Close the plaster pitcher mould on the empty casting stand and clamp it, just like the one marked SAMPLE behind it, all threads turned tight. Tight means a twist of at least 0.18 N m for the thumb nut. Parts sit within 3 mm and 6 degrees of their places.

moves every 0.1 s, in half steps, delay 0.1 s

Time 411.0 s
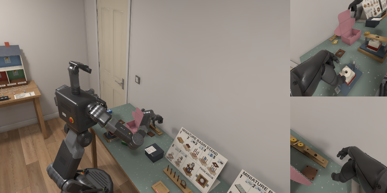C528 R550744590512599511575483564054t515514624i524584625m506584625r490540566l478539560e501713491 L412748638510594467403502476032t515486624i515421625m506457574r490460566l479461559e311724632

R516568568492502526500t500502500i500495500m500495500 L490478544532482498500
R512580558494502518500t500501500i500499500m500499500 L488482550530480498500
R508578548t500506499i500496499m500496499r500500498l501500499 L488486558530478498500
R506570538t500499500i500499500m500499500r500501500l501500500 L486492568528476498500
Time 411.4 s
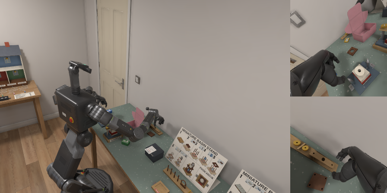C528 R553758604495600506577500564047t515516624i524579625m506578625r490540566l478539560e501717514 L411744648514598490407510464032t515486624i515421625m506457574r490460566l479461559e307721633

R506554526t500505500i500496500m500497500r500500499l500500499 L484496582524472498500
R504536516t500498500i500499500m500499500r500500501l500500501 L484500592520470498500
R502518506t500499500 L484506594520468496500
R500506502500500500500i500501500 L484508588522470494500
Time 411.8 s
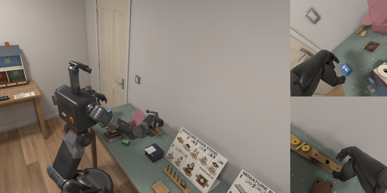C528 R554768610496600506577500564042t515519624i524575625m506576625r490540566l479539559e498719522 L408743667516598510416518449032t515486624i515421625m506457574r490460566l479461559e306721632

Rm500501500 L486510572522476494500
L490508556520480494500
L492508538516486494500
L494504524512490496500
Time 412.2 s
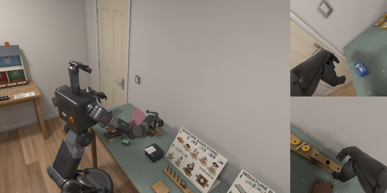C528 R554768610495600506577500564044t515517624i524576625m506576625r490540566l479539560e498719523 L405746682517595526426529439032t515486624i515421625m506457574r490460566l479461559e307725629

L496500510
hold
hold
L500498498
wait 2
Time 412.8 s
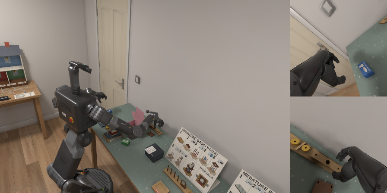C528 R554768610496600506577500564044t515517624i524576625m506577625r490540566l479539560e498719523 L405746684517594530428533438032t515486624i515421625m506457574r490460566l479461559e308727627

R498496496
L500496496
hold
hold
hold
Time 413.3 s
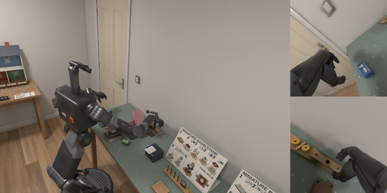C528 R554768609496600506577500564044t515517624i524576625m506577625r490540566l479539560e498719523 L405746684517594530428533438032t515486624i515421625m506457574r490460566l479461559e308727627

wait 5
R500512506
R502524514
R500530514
R500526506500502498500
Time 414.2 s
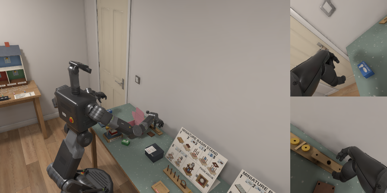C528 R554772611495600506577500564044t515517624i524576625m506577625r490540566l479539560e497720525 L405746684517594530428533438032t515486624i515421625m506457574r490460566l479461559e308727627

R500526500
R498524498
R498514498
hold
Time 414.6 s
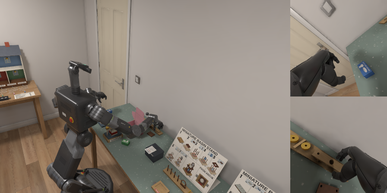C528 R554777612496600506578500563044t515517624i524576625m506577625r490540566l479539560e496721527 L405746684517594530428533438032t515486624i515421625m506457574r490460566l479461559e308727627

hold
Rt500503500i500497500m500498500
Rt500508500i500492500m500492500
Rt500512500i500488500m500489500
Rt500502500i500499500m500499500l500500499
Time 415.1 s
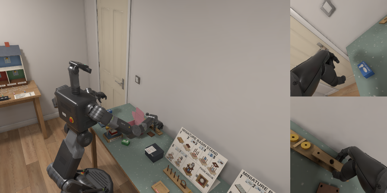C528 R554777612496600506578499563035t515522624i524571625m506572625r490540566l479539560e496721527 L405746684517594530428533438032t515486624i515421625m506457574r490460566l479461559e308727627

Rt500507498i499497499m500498499r500500498l500500498
Rt501511497i499495498m500496498r500500497l501500497
Rt501515496i499492498m500492498r500500497
Rt501512498r500500497l501501497
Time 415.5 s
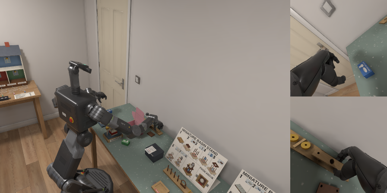C528 R554777612496600506578499563026t515527623i523568625m506569624r490540564l479539558e496721527 L405746684517594530428533438032t515486624i515421625m506457574r490460566l479461559e308727627

Rm500494499r500500497
Rt501512497r500500497l500500498
Rr500500497l500500498
R498494498l500500498 L496498500
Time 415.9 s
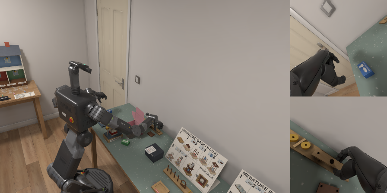C528 R554777612496600506578499563026t515527624i523568625m506568625r490540561l479539555e496721527 L405746684517594530428533438032t515486624i515421625m506457574r490460566l479461559e308727627

R498476498r500501497l500501498 L488498510
R498454492 L478498522502498500500
R496430474 L462498538504498502500
R494414456r499501498l500501498 L450498550504498504500
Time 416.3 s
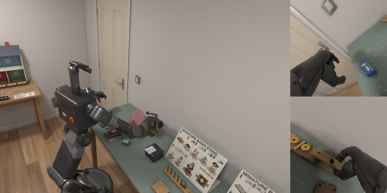C528 R554771611496600506578499563025t515528624i523568625m506568625r490541558l479540553e497721526 L402746687517594531429533438032t515486624i515421625m506457574r490460566l479461559e306725628

R492404446e526474432 L444496560504498504500
R492400446 L444496560504498504500
R494394462500500502500r500502499 L448496558506498504500
R498388482 L456498548504500504500
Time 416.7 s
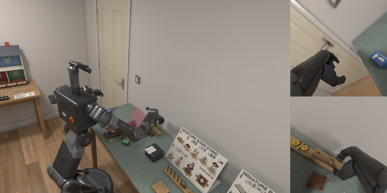C528 R553752601497600506578499563025t515528624i523568625m506568625r490541556l478541551e501716513 L391746700513593533429532438032t515486624i515421625m506457574r490460566l479461559e300718630

R498386490502498502500 L468498534502500502500
R494386484504496498500 L478498524502500502500
R478394472506494492500 L490498510
R460400466510492488500
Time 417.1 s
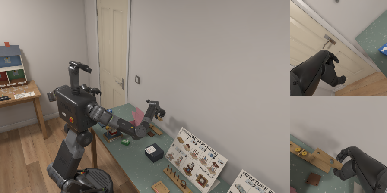C528 R552730598498600508577497564025t515528624i523568625m506568625r490543556l478541551e506709510 L385746707511593535428532439032t515486624i515421625m506457574r490460566l479461559e297713631

R436412476512492482500 L498496496
R416424492514492478500
R400444511514492478500
R396456525514492480500
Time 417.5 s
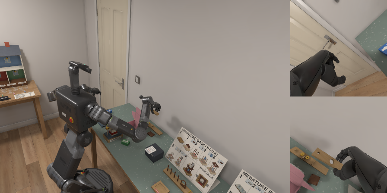C528 R539712595511598517572480567025t515528624i523568625m506568625r490543556l478541551e507706501 L384746706511593535428532439032t515486624i515421625m506457574r490460566l479461559e296713631

R392472537512490484500
R394480541510490486500e496516538
R396490545508490492500
R400494547506490498500
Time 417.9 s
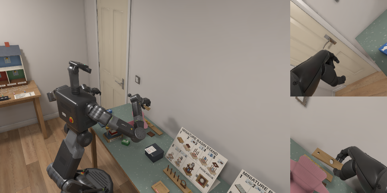C528 R517707603521594526564467569025t515528624i523568625m506568625r490543556l478541551e505710505 L384746707511593535428532439032t515486624i515421625m506457574r490460566l479461559e296713631

R402502549504488504500
R402506551502488508500
R406512554500488510500
R406516556500488510500
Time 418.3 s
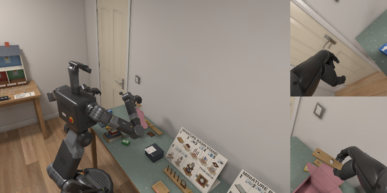C528 R497708613516594529560467573025t515528624i523568625m506568625r490543556l478541551e502714519 L384746707511593535428532439032t515486624i515421625m506457574r490460566l479461559e297713631

R408522554502490510500
R410528554502490508500
R414536552504490504500e462522552
R416544550504490500500
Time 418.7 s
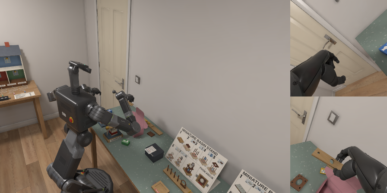C528 R477713625508595531556470577025t515528624i523568625m506568625r490543556l478541551e495719534 L384746707511593535428532439032t515486624i515421625m506457574r490460566l479461559e297713631

R430552542506490498500
R444556532506492498500
R468548518506494498500
R484536506504496498500
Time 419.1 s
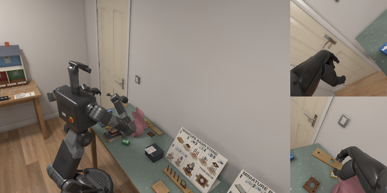C528 R463724634508594534551467580025t515528624i523568625m506568625r490543556l478541551e487725540 L384746707511593535428532439032t515486624i515421625m506457574r490460566l479461559e297713631

R498520500
hold
hold
hold
Ri500494499m500494497l500501500
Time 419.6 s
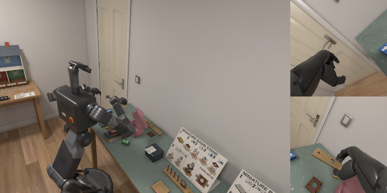C528 R462728635508593536549465580025t515528624i523568625m506568625r490543556l478541551e486728538 L384746707511593535428532439032t515486624i515421625m506457574r490460566l479461559e297713631

hold
hold
hold
R502498498 B498502497
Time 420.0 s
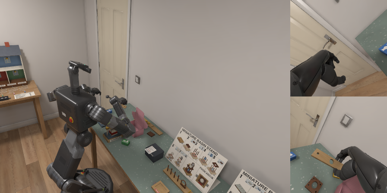C528 R462728635508593536549465580025t515527624i524568625m507568624r490543556l478542551e486728538 L384746707511593535428532439032t515486624i515421625m506457574r490460566l479461559e297713631

B494509487
B487520472
B480531457
B474539445
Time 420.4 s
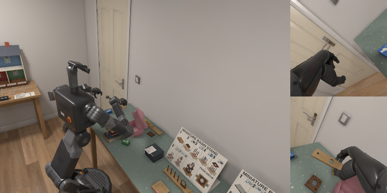C528 R463728631509593535554465577025t515527624i524568625m507568624r490543556l478542551e481728535 L388746707513593535425532443032t515486624i515421625m506457574r490460566l479461559e295713635

B470547434
B468551428
B466554424
R504500500 B466554425
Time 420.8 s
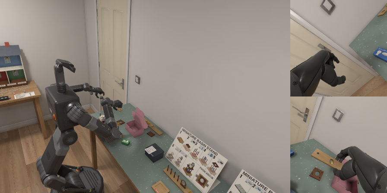C528 R453728619516593533567465565025t515527624i524568625m507568624r490543556l478542551e456728522 L395746708520593531415532458032t515486624i515421625m506457574r490460566l479461559e291713653

B468553427
B471548433
B475540443
B479532455
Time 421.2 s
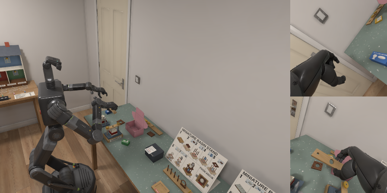C528 R442727608523593529579465550025t515527624i524568625m507568624r490543556l478542551e425728512 L403746707526593527408532476032t515486624i515421625m506457574r490460566l479461559e292713675

B485522469
B492511484
hold
hold
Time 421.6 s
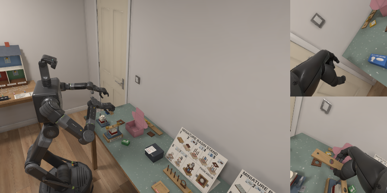C528 R438727605525593527583465544025t515527624i524568625m507568624r490543556l478542551e410728509 L406746706528593525407532483032t515486624i515421625m506457574r490460566l479461559e293713685

hold
hold
hold
Rt502512497
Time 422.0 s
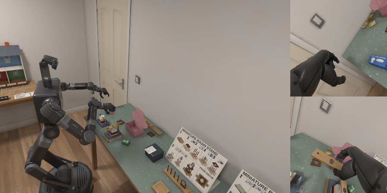C528 R439728604525593527583465544025t515527624i524568625m507568624r490543556l478542551e410728509 L407746706528593525407532483032t515486624i515421625m506457574r490460566l479461559e293713685

hold
hold
hold
R500498498
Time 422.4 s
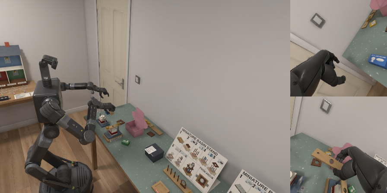C528 R439728605525593527583465544025t516527624i524568625m507568624r490543556l478542551e410728510 L407746706528593525407532483032t515486624i515421625m506457574r490460566l479461559e293713685

R496500502
R484508514494498504500
R470520530490496508500
R456532548486494510500
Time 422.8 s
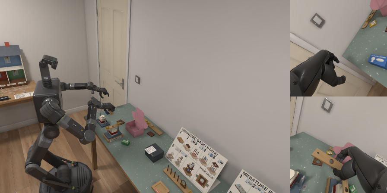C528 R437729606523594525583468546025t516527624i524568625m507568624r490543556l478542551e410728511 L407746706528593525407532483032t515486624i515421625m506457574r490460566l479461559e293713685

R444546560482492514500
R438552566478490516500
R438556566478488518500e484498578
R448556556480490516500
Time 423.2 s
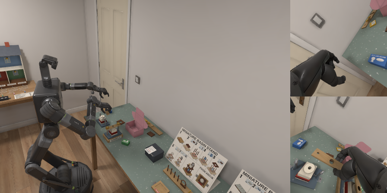C528 R425739619512598513582483554026t516527624i524568625m507568624r490543556l478542551e407729525 L407746706527593525407532483032t515486624i515421625m506457574r490460566l479461559e293713685

R460554542482492514500
R476544524486494512500
R486530512492496508500
R496514502
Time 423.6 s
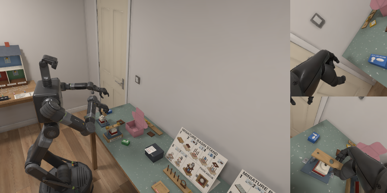C528 R417750627502600501580498560026t516527624i524568625m507568624r490543556l478542551e404729536 L407746706528593525407532483032t515486624i515421625m506457574r490460566l479461559e293713685

hold
hold
hold
Ri499494499m499495499
hold
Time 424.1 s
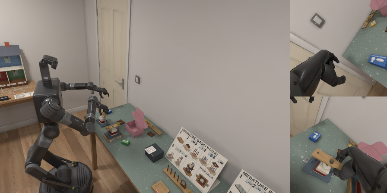C528 R417751627501600501580498560026t516527624i524568625m506568624r490543556l478542551e403729537 L407746706528593525407532483032t515486624i515421625m506457574r490460566l479461559e293713685

hold
hold
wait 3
R500498496502502502500
hold
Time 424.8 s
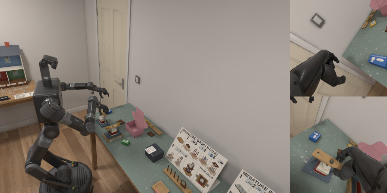C528 R417751627501600501580498560026t516527624i524568625m506568625r490543556l478542551e403729537 L407746706528593525407532483032t515486624i515421625m506457574r490460566l479461559e293713685

R498500496504502502500
R498502496
R500506496502500502500
R500506498t500512497
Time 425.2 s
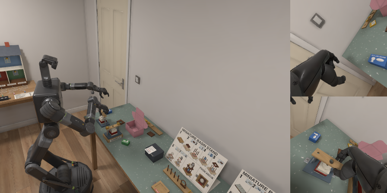C528 R417752627500600503581498559026t516527624i524568625m506568625r490543556l478542551e403730536 L407746706528593525407532483032t515486624i515421625m506457574r490460566l479461559e293713685

R500508498
R500510498
R500510498
R500508498
